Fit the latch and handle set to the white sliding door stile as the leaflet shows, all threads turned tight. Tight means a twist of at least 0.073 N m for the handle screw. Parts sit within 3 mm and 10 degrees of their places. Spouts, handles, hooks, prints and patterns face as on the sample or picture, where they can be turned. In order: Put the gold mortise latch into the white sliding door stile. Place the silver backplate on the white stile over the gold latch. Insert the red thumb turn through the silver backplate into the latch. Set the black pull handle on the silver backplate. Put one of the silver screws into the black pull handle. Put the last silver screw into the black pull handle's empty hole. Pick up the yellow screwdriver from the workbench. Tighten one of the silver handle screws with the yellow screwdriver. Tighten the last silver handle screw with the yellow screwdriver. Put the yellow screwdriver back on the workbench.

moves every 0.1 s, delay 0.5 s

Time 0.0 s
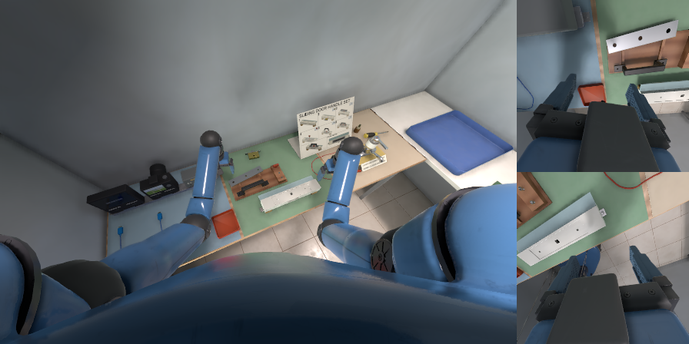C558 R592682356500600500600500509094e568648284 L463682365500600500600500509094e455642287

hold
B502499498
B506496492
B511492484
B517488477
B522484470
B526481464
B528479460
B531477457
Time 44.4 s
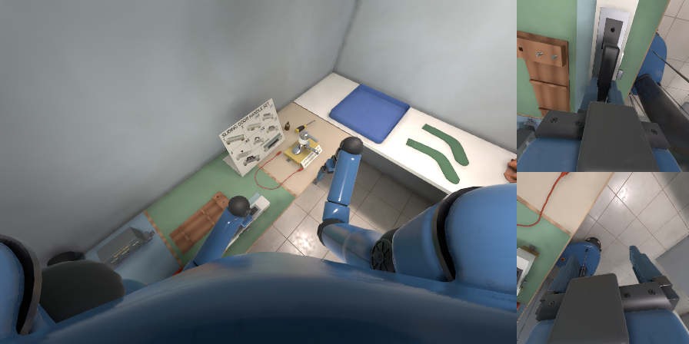C558 R592682356500600500600500509094e568648284 L487703311497600504571505429021e448652240

hold
L500499500
hold
hold
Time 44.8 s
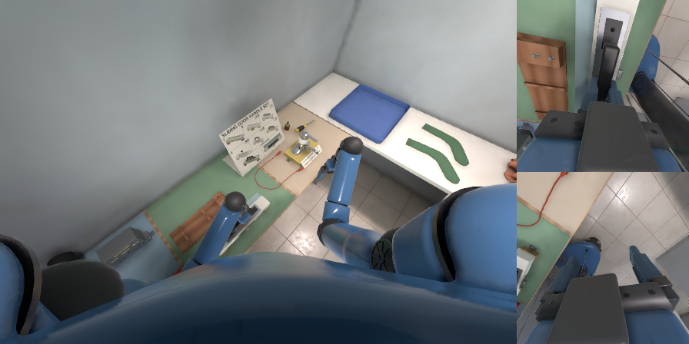C558 R592682356500600500600500509094e568648284 L486704312500600501571500429021e449653241

hold
L500500500500500500514
hold
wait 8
L500492499
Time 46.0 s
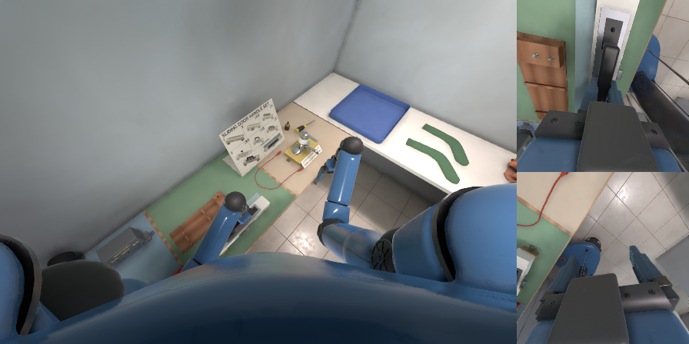C558 R592682356500600500600500509094e568648284 L486704312500600500571500429023e449653241

L499484500
L497480502
L494480506
L487488515
L479499524
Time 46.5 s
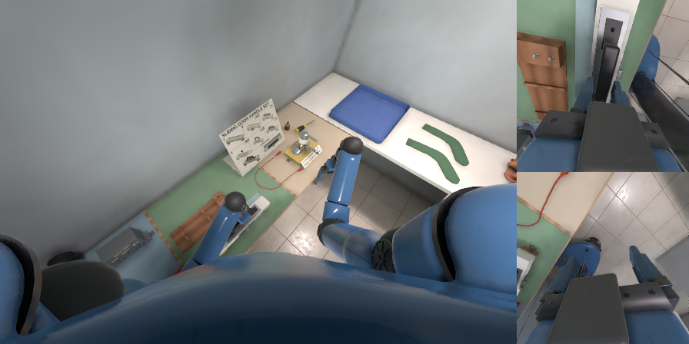C558 R592682356500600500600500509094e568648284 L486703312501600500571500429035e449653241

L471512532
L466522536
L468530534
L474533528500500501500
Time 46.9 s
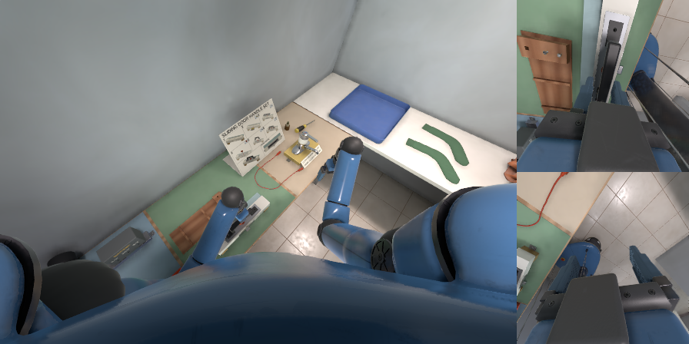C558 R592682356500600500600500509094e568648284 L484695314501600501571500429035e449653243

L483527518
L491519509
L497510503
hold
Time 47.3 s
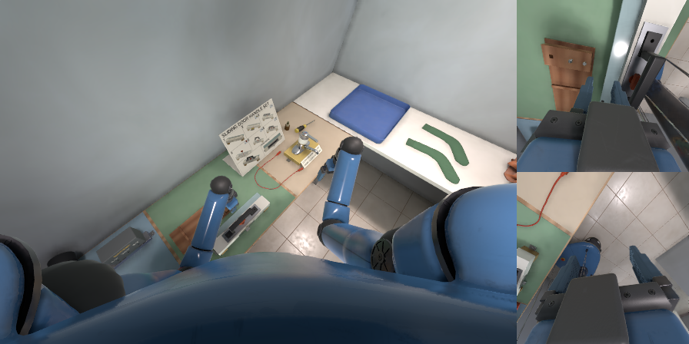C558 R592682356500600500600500509094e568648284 L472702328501600500571499429035e452653250

hold
L500500500
hold
hold
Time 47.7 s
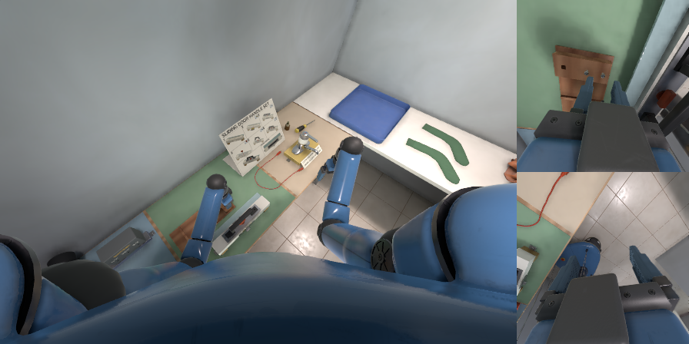C558 R592682356500600500600500509094e568648283 L465713335500600500571499429035e453652256

L500505500500500500483
L501511499
L501514499
L500514500
L500512500
L500509500
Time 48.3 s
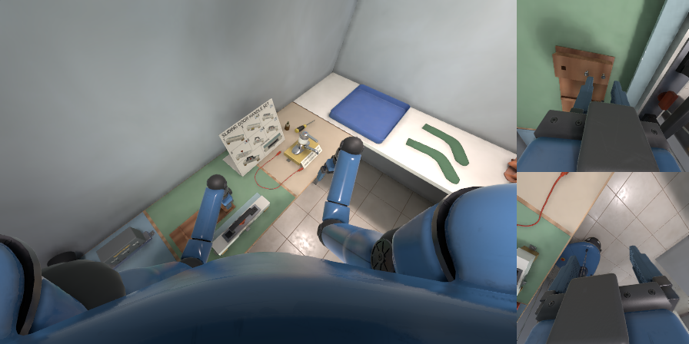C558 R592682356500600500600500509094e568648284 L465713335500600500571500429035e453652256

L500505500
hold
hold
L500500500500500500482
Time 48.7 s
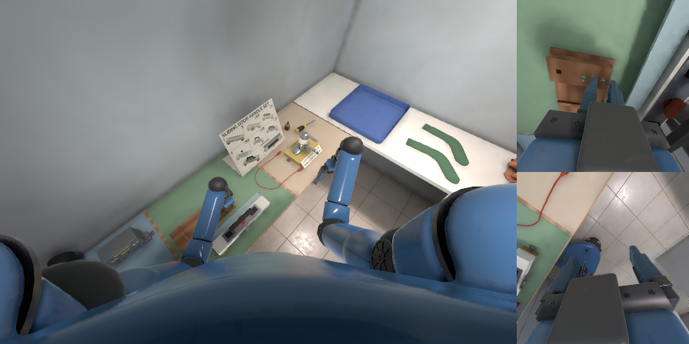C558 R592682356500600500600500509094e568648284 L465718335500600500571500429018e453652256

hold
hold
hold
hold
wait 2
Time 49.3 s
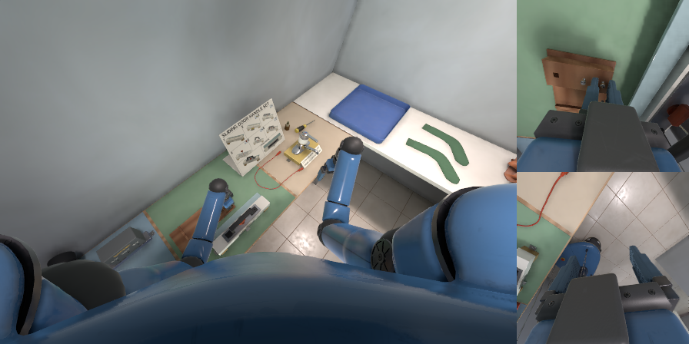C558 R592682356500600500600500509094e568648284 L465721335500600500571500429018e453652257

hold
L500493499
L500485499
L499476497
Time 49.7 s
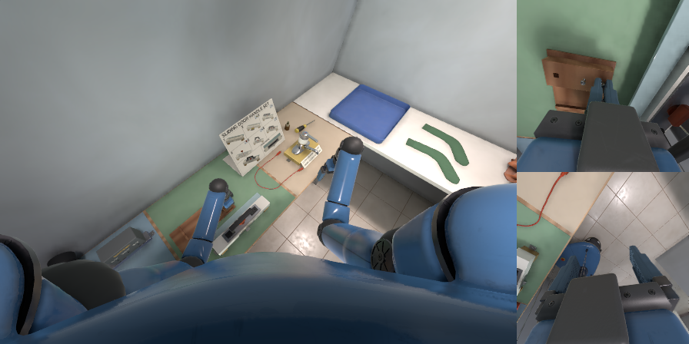C558 R592682356500600500600500509094e568648284 L465721335500600500571500429008e453652257

L498470493
L496471483
L494476472
L492482460
L492488451
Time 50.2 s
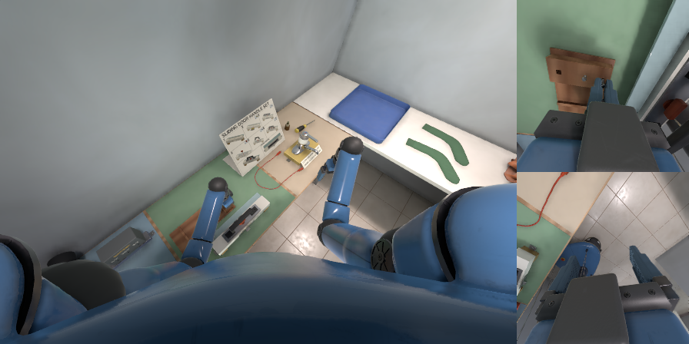C558 R592682356500600500600500509094e568648284 L465717335500600500571500429008e453652256

L497493449
L505497452
L515501460
L521504468
